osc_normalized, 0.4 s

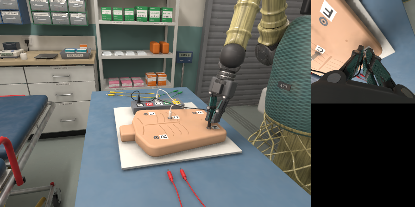R 572 37 94, 25 11 -96, -43 90 0, 11. Base. Camera 1009 590 435, -32 -86 -40, -94 33 3

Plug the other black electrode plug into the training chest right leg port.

[-0.009, -0.001, -0.036, 0.000, 0.000, 0.000, 1.00, 0.000, 0.000, 0.000]
